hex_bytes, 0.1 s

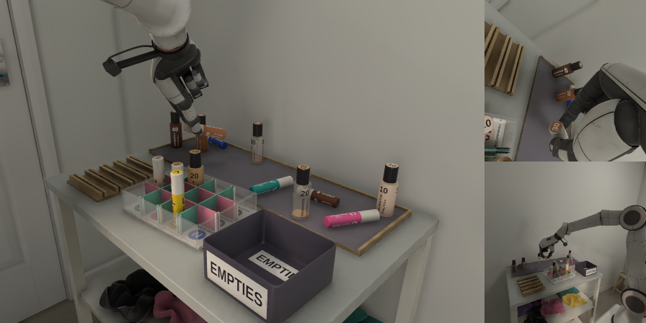R -106 249 820, 37 91 17, -40 -1 92, 6, tips 22 47 176, 22 85 178, 10 64 89, -14 61 80, -31 59 72. Base. Camera 1200, 0 38 92, 100 -1 0

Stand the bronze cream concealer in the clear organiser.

7FE7717A78128E383EFFF800800800800800800800800800800800800800800800800800800
